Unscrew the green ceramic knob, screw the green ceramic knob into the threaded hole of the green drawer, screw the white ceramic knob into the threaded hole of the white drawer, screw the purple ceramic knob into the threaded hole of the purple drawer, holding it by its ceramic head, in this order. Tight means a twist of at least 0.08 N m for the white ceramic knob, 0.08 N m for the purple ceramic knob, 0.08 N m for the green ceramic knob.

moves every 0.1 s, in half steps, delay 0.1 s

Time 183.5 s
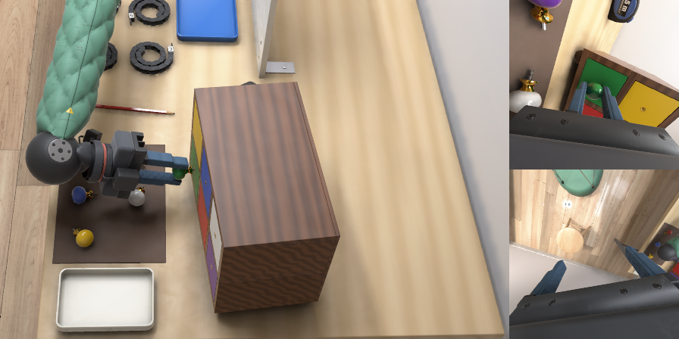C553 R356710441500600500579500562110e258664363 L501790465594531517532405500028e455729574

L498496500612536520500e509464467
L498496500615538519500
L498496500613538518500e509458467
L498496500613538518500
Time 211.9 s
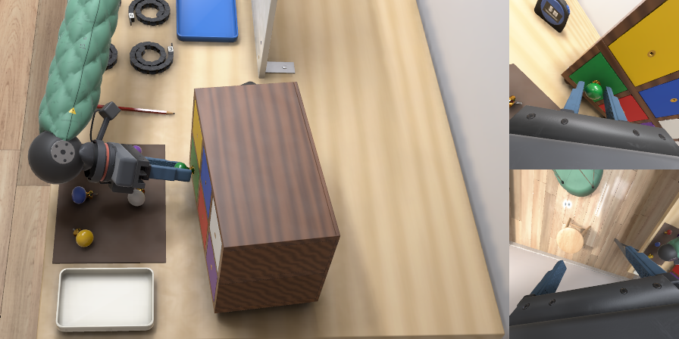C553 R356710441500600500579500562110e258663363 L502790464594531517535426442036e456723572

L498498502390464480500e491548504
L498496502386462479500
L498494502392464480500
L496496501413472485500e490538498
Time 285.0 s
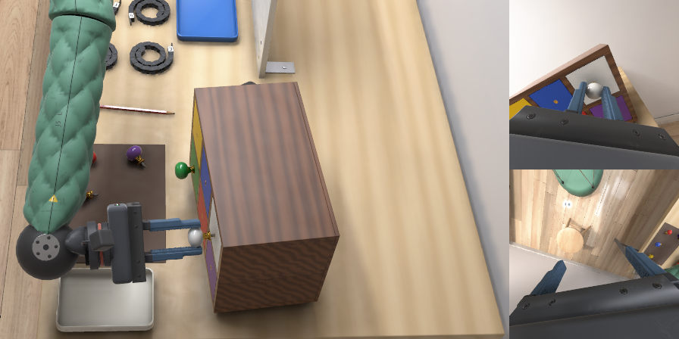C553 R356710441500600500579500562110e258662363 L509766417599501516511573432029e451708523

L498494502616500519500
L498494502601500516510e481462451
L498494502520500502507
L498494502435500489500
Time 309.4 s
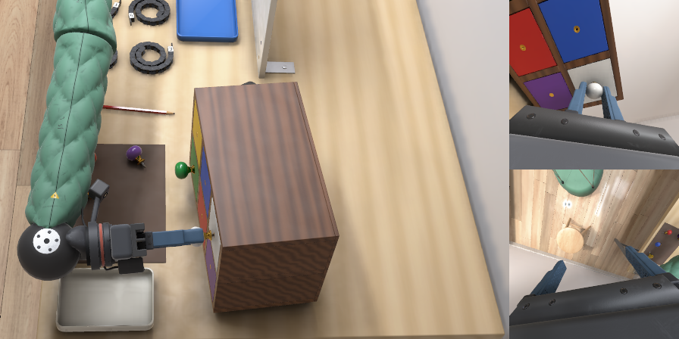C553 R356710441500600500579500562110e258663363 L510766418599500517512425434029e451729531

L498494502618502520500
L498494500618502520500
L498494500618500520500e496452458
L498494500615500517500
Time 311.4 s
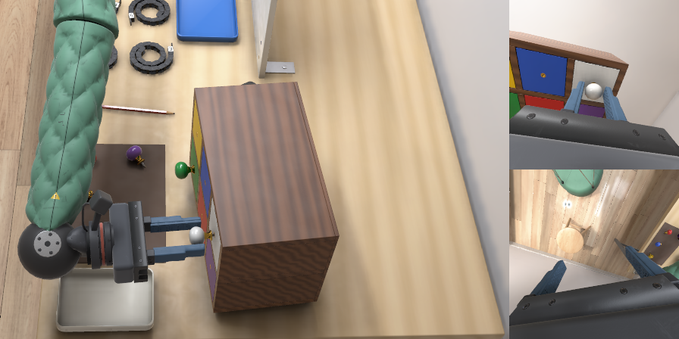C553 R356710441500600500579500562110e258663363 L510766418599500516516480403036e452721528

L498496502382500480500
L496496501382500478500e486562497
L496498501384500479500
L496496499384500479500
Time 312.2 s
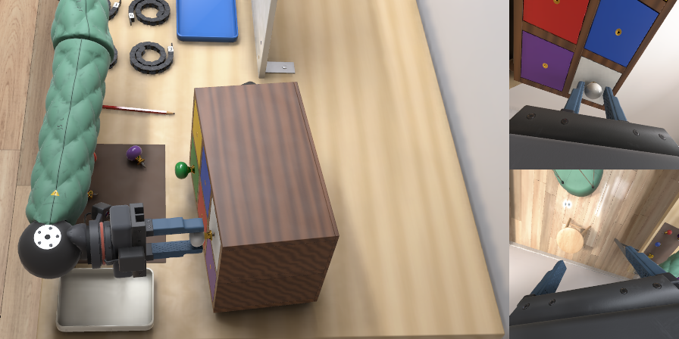C553 R356710441500600500579500562110e258663363 L510766418599500517494408538036e447744534

L498496502407500484500
L496494501441500488490
L496496499490500498500
L496496499534500505500
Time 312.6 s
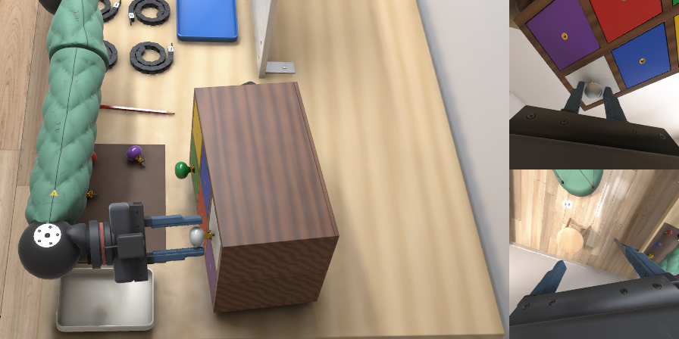C553 R356710441500600500579500562110e258663363 L510766418599500517488433573036e445750534

L498494502575500511500e508466481
L498494502603500516500
L498494502615500519500
L498494502616500519500e510452471
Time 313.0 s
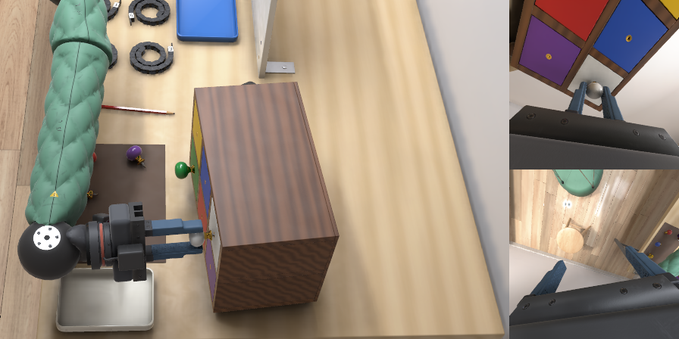C553 R356710441500600500579500562110e258663363 L510766418599500516498401515028e448741534

L498494502616500519500
L498494502617500517500e506450469
L498494502619500518500
L498494502621500518500
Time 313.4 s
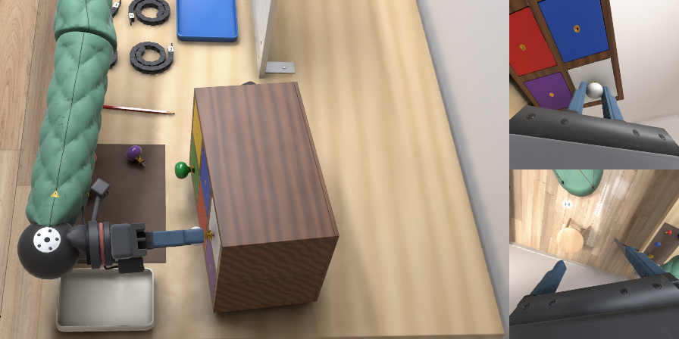C553 R356710441500600500579500562110e258663363 L510766418599500516511426434028e451729531

L498494500616500519500e500454461
L498494500615500519500
L498494500617500517500e496450460
L498494500617502517500
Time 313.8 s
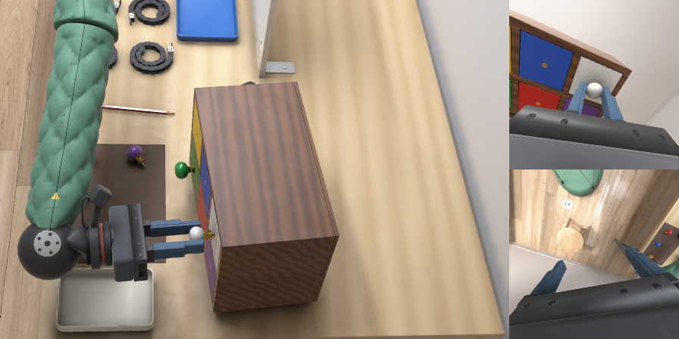C553 R356710441500600500579500562110e258663363 L510766418599500517517504401028e452717527

L498494500618502520500
L498494500618500520500e490454457
L498494500618500520500
L498494500616500519500
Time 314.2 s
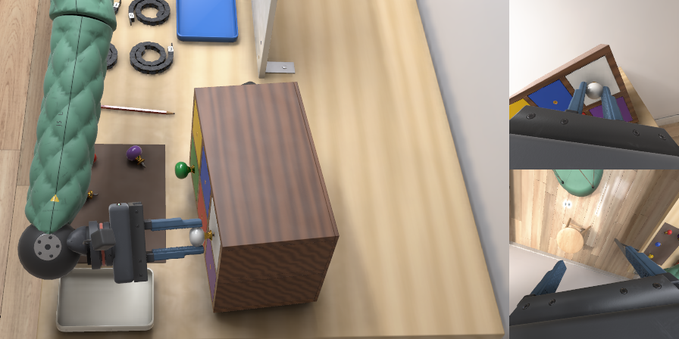C553 R356710441500600500579500562110e258663363 L510766418599500517511573432028e451708523

Re506510499 L498494500616500519500e484454450
L498494500611500518500
L498494500571500512500
hold
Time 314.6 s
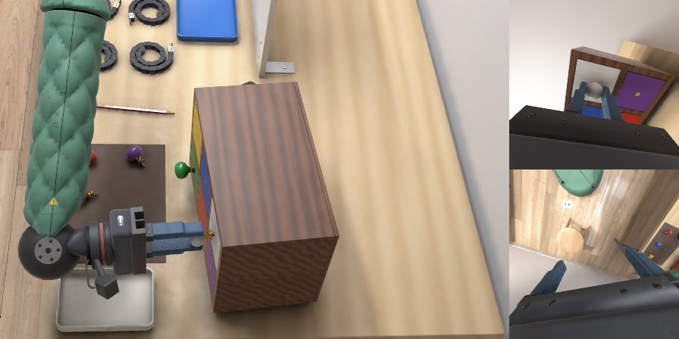C553 R356710441500600500579500562110e259663363 L510766418599500517498600509028e449695515

L500496502504500501500
hold
hold
L498496500451500490508
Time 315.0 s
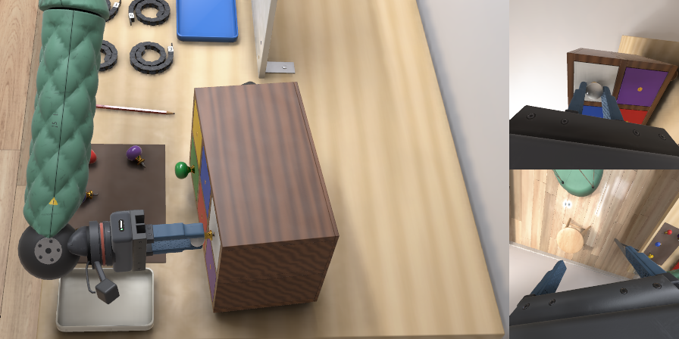C553 R356710441500600500579500562110e259663363 L510766418599500517498599511028e449694515

L498496500402500482500
Re503514496 L498496502380500480500e507568518
Re500506498 L498498502380500480500
L496496499382500478500
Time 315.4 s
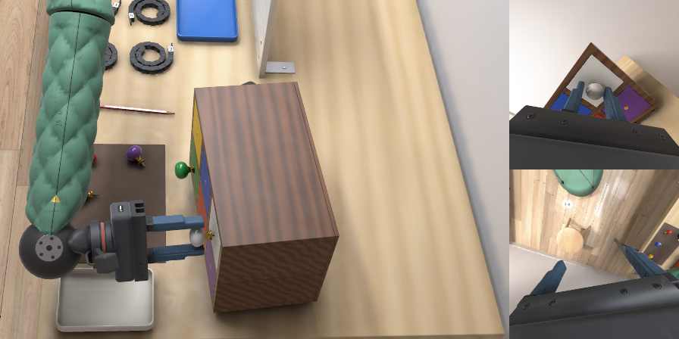C553 R356710441500600500579500562110e258663363 L510766418599501517510578438036e451705521

L496496501382500478500
L496496501382500478500
L498498502384500479500e494566509
L498498502384500479500
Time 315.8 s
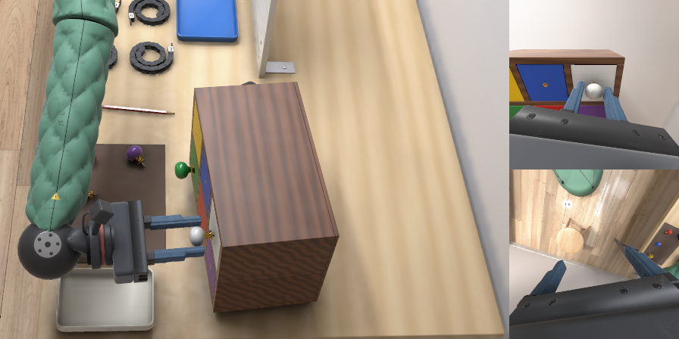C553 R356710441500600500579500562110e258663363 L510766418599501517517501401036e452718527

L496496499384500479500e490562500
L496496501382500478500
L496494501380500478500
L496496501382500478500e485560501
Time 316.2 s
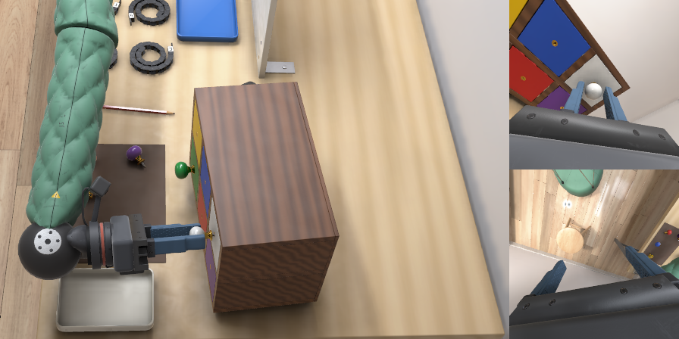C553 R356710441500600500579500562110e258663363 L510766418599500517511423437036e451730531

L498496502384500479500
L498496500382500478500
L496498501385500481500e481558494
L496496501384500481500
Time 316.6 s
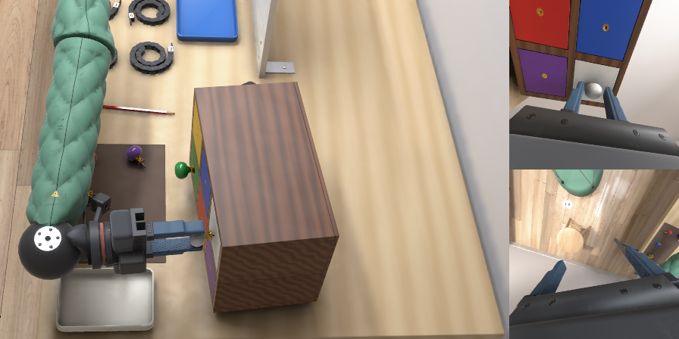C553 R356710441500600500579500562110e258663363 L510766418599501517498402518036e448741533

L496494499388500480500
L496498499412500482500
L496496499441500488489e484530487
L498496502488500498500
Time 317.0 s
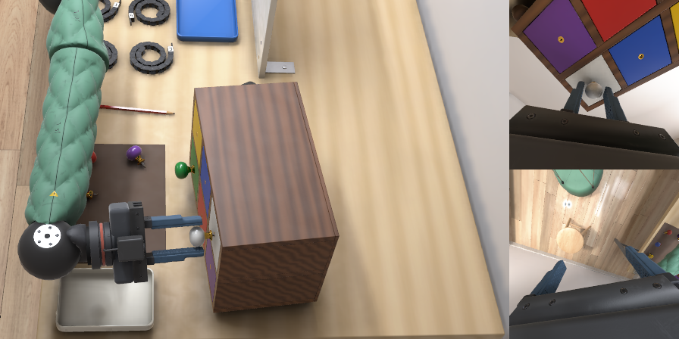C553 R356710441500600500579500562110e258663363 L510766418599500517488431571036e445750534

L496496501534500505500
L498496502575500511500e507468483
L498496502603500516500
L498496502615500519500
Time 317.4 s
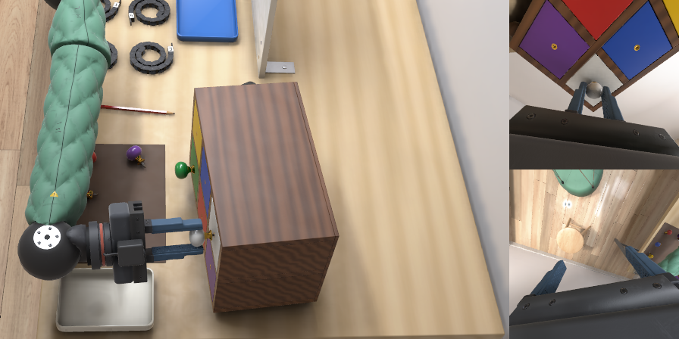C553 R356710441500600500579500562110e258663363 L510766418599500516492411546029e447746534

L498494502618500520500e509452473
L498494502620500520500
L498494502619500518500e506448469
L498494502619500518500
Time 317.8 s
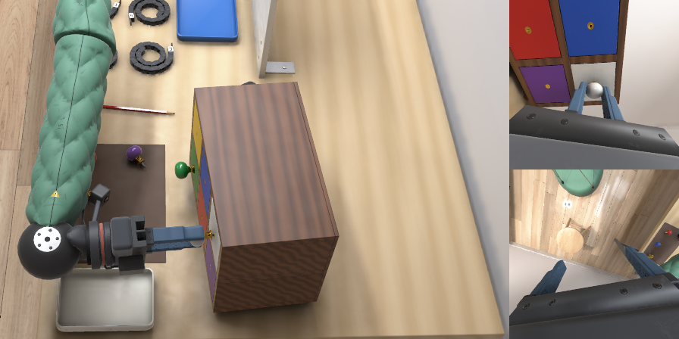C553 R356710441500600500579500562110e258663363 L510766418599500516508413451029e450732531

L498494502616500519500
L498494502618500520500e500450467
L498494502619500518500
L498494502619502518500
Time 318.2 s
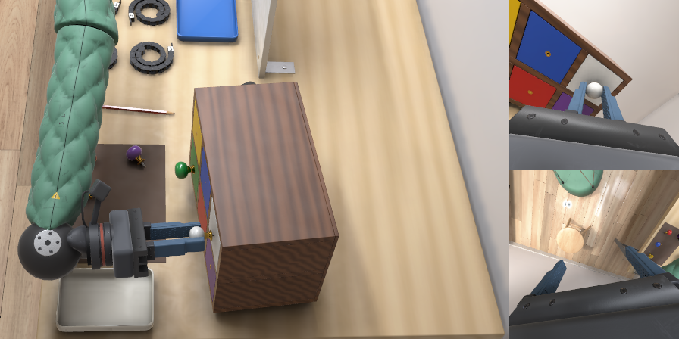C553 R356710441500600500579500562110e258662363 L510766418599500517517483403029e452720528

L498494502616502519500e496452460
L498494502618500520500
L498494500616500519500
L498494500616500519500
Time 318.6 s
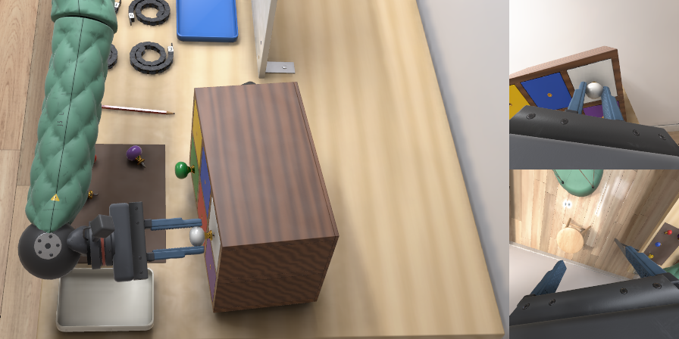C553 R356710441500600500579500562110e258663363 L510766418599500516512564424029e452708523

L498494502618500520500e485454450
L498494502616500519500
L498494500603500516510
L498494500520500502507
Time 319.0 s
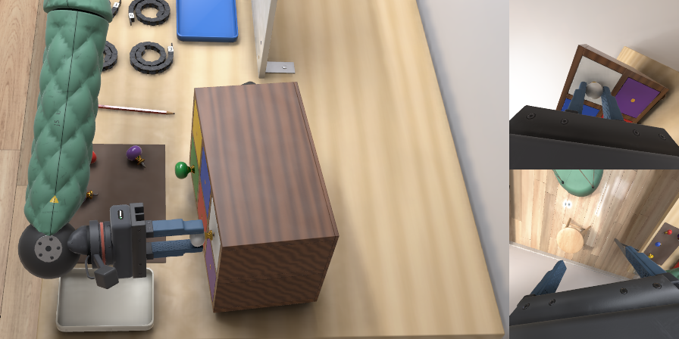C553 R356710441500600500579500562110e258662363 L510766418599501517500600496029e450697517

L498494500435500487500
L499498504390500480500e504562511
L498498502380500478500
L496494499382500478500
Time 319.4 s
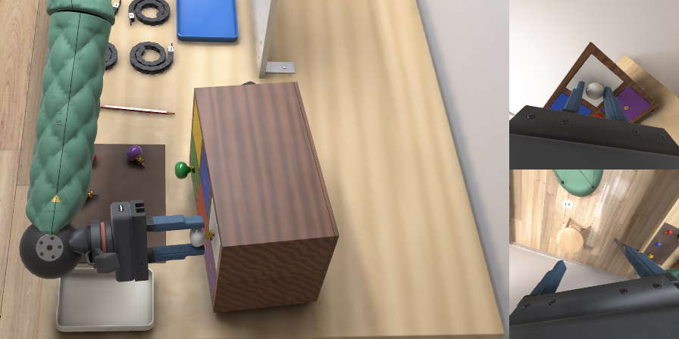C553 R357710441500600500579500562110e258662363 L510766418599500517510578438036e451705521

L496496501380500478500
L496496501382500478500
L496498501382500478500e495562507
L496496501382500478500
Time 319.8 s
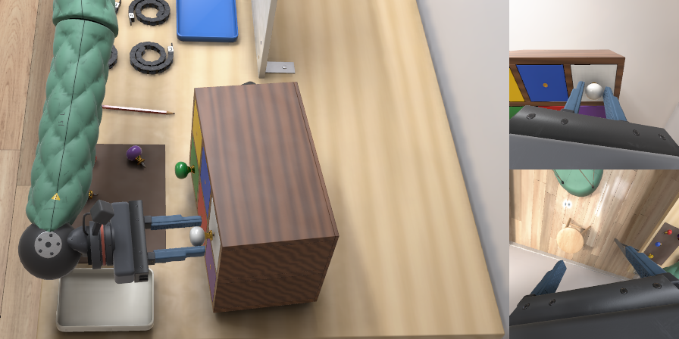C553 R356710441500600500579500562110e258663363 L510766418599500517517501401036e452717527

L496494499382500478500
L498496500386500479500
L498498502382500478500e486562499
L496496501384500479500
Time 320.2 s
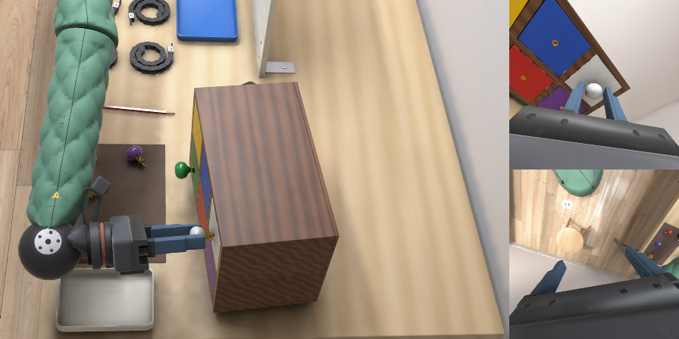C553 R356710441500600500579500562110e258663363 L510766418599500517511424436036e451730531

L496494499382500478500
L496498499382500478500e480564496
L498498502384500479500
L496496501382502478500e480558496
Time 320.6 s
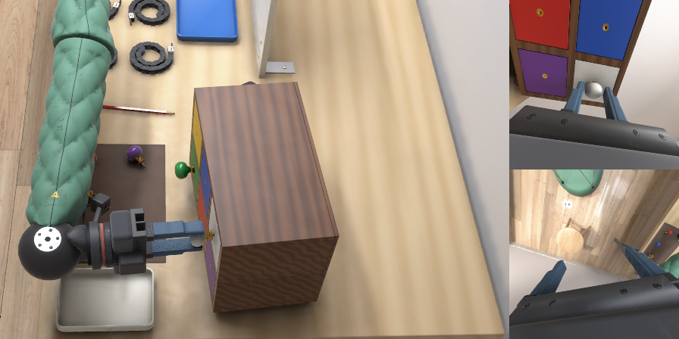C553 R356710441500600500579500562110e258663363 L510766418599500517497402517036e448741533

L496496501386502479500
L496494499411500484500
L496496499445500491490
L496496499490500498500
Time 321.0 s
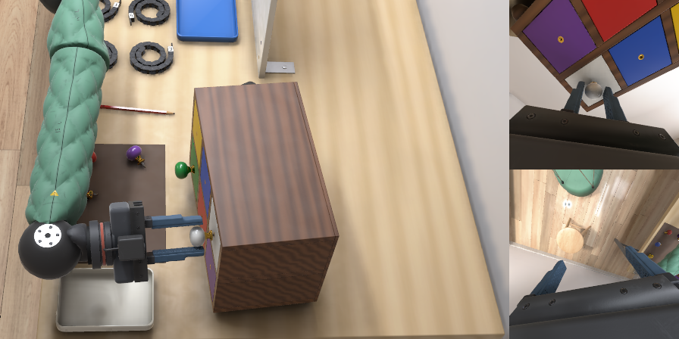C553 R356710441500600500579500562110e258663363 L510766418599501517488434574035e445751534

L498496502534500505500e501484484
L498496502575500511500
L498496502603500516500e511456478
L498494502615500519500
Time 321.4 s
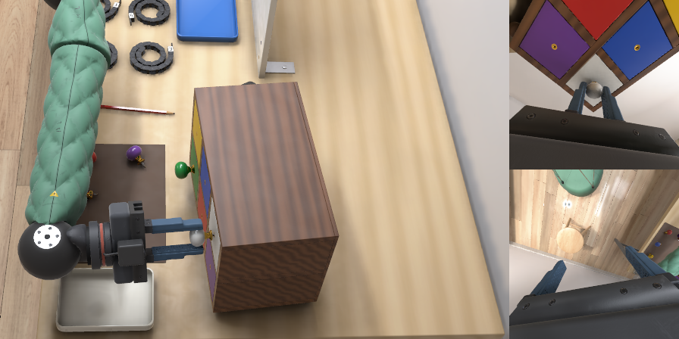C553 R356710441500600500579500562110e258663363 L510766418599500516494407535029e447744534

L498494502616500519500e510452471
L498494502619500518500
L498494502621500518500e506450469
L498494502618500520500
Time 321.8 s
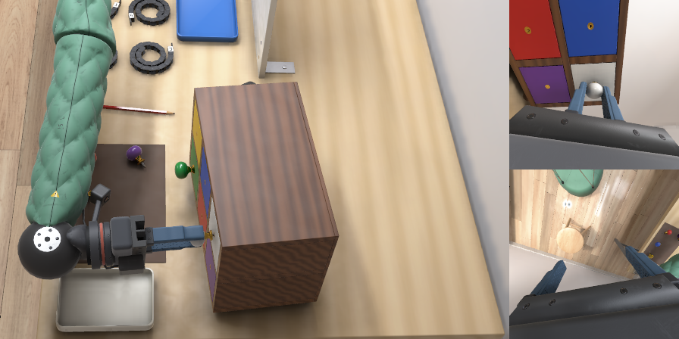C553 R356710441500600500579500562110e258663363 L510766418599500516508413452028e450732532

L498494502618500520500e503450466
L498494502619500518500
L498494500615500517500
L498494500618500520500e496452460
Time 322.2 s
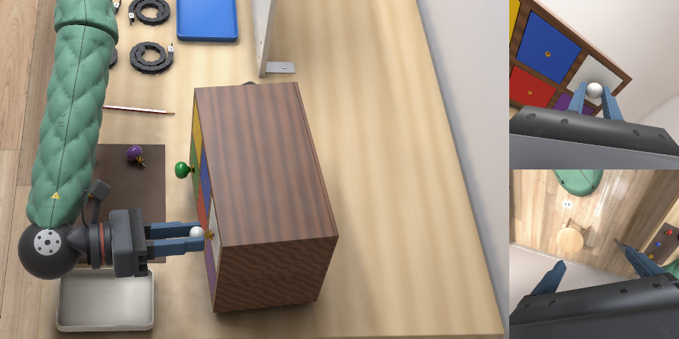C553 R356710441500600500579500562110e258663363 L510766418599500517516482403028e452720528

L498494500616500519500
L498494500618502520500
L500494500616502519500e491450455
L500494502618500520500
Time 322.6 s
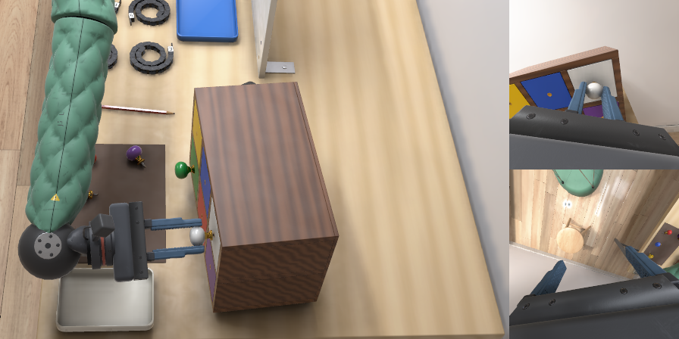C553 R356710441500600500579500562110e258662363 L510766418599500516512565425028e452708523

L498494500616500519500
L498494500616500519500
L498494502611500518500
L500494502571500510500
